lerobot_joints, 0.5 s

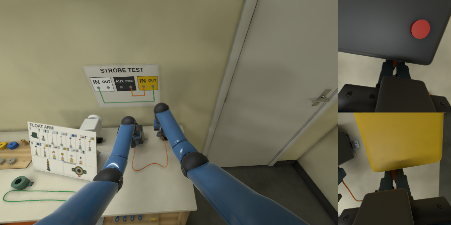R joints -21 49 49 -3 -91 21, 685 5 148, 13 0 -99, 0 -100 0, 11. L joints -3 39 53 -1 -84 3, 683 184 66, 13 0 -99, 0 -100 0, 12. Torso joints 698. Base. Camera 112 -4 841, 74 -4 -67, -5 -100 0
{"right_j1.pos": -20.9, "right_j2.pos": 49.0, "right_j3.pos": 48.8, "right_j4.pos": -2.7, "right_j5.pos": -90.7, "right_j6.pos": 20.6, "right_grip.pos": 12, "left_j1.pos": -3.2, "left_j2.pos": 39.1, "left_j3.pos": 52.7, "left_j4.pos": -0.6, "left_j5.pos": -84.3, "left_j6.pos": 3.2, "left_grip.pos": 12, "t1.pos": 698.1, "forward.pos": 0.0, "left.pos": 0.0, "turn_left.pos": 0.0}

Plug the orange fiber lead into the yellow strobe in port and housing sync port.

{"right_j1.pos": -20.3, "right_j2.pos": 54.6, "right_j3.pos": 37.2, "right_j4.pos": -2.8, "right_j5.pos": -84.5, "right_j6.pos": 20.3, "right_grip.pos": 0, "left_j1.pos": -3.1, "left_j2.pos": 44.5, "left_j3.pos": 42.3, "left_j4.pos": -0.5, "left_j5.pos": -79.0, "left_j6.pos": 3.1, "left_grip.pos": 0, "t1.pos": 698.0, "forward.pos": -0.2, "left.pos": -0.1, "turn_left.pos": 0.0}
